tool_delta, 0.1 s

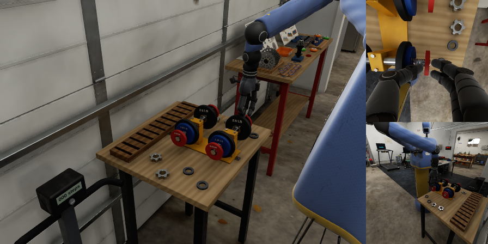R 284 677 1251, 0 100 0, 56 0 83, 18, tips 0 -20 176, 15 19 178, -15 20 178. Base. Camera 831, 0 50 86, 100 -1 0

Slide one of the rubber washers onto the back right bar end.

R499500470500500500501t500499501i500500500m500500500 B500500500
